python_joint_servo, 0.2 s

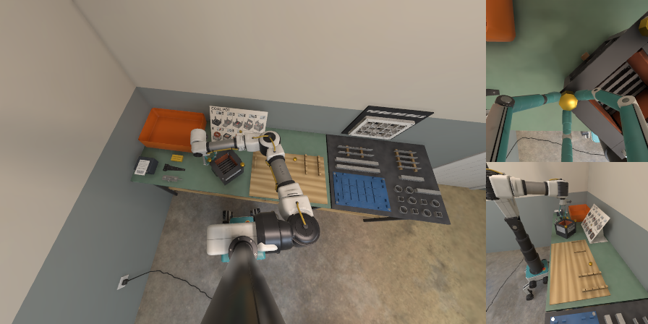R joints 82 -2 -98 88 82 -82 -138, 493 198 953, 0 0 -100, -65 -76 0, 23, tips 0 -17 199, 18 10 199, -14 8 199. Torso joints 472. Base. Camera 37 -5 1973, 39 -3 -92, -7 -100 0
arm.servo_j([1.426, -0.040, -1.717, 1.530, 1.428, -1.425, -2.409])
arm.gripper.move(0.023)
arm.move_thumb(0.000, -0.017, 0.199)
arm.move_index(0.018, 0.010, 0.199)
arm.move_middle(-0.014, 0.008, 0.199)
torso.move(0.472)
base.move(0.000, 0.000, 0.000)

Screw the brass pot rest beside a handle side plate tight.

arm.servo_j([1.395, -0.032, -1.683, 1.538, 1.394, -1.456, -1.729])
arm.gripper.move(0.009)
arm.move_thumb(0.000, 0.009, 0.189)
arm.move_index(-0.015, -0.008, 0.184)
arm.move_middle(0.017, -0.010, 0.184)
